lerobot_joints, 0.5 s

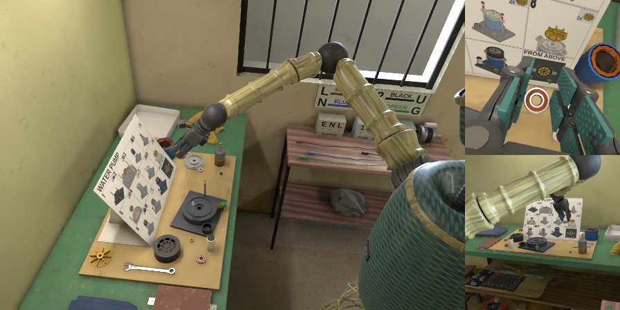R joints 124 48 47 102 76 45 59, 892 -305 188, 61 2 -79, 4 -100 1, 30. Torso joints 628. Base. Camera 474 679 1065, 16 -75 -65, -97 -24 5
{"j1.pos": 124.2, "j2.pos": 47.7, "j3.pos": 46.6, "j4.pos": 101.9, "j5.pos": 75.5, "j6.pos": 44.9, "j7.pos": 58.6, "grip.pos": 27, "t1.pos": 628.3, "forward.pos": 0.0, "left.pos": 0.0, "turn_left.pos": 0.0}

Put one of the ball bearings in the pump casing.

{"j1.pos": 125.7, "j2.pos": 42.5, "j3.pos": 48.4, "j4.pos": 111.1, "j5.pos": 70.9, "j6.pos": 49.3, "j7.pos": 72.5, "grip.pos": 20, "t1.pos": 628.3, "forward.pos": 0.1, "left.pos": 0.0, "turn_left.pos": 0.0}
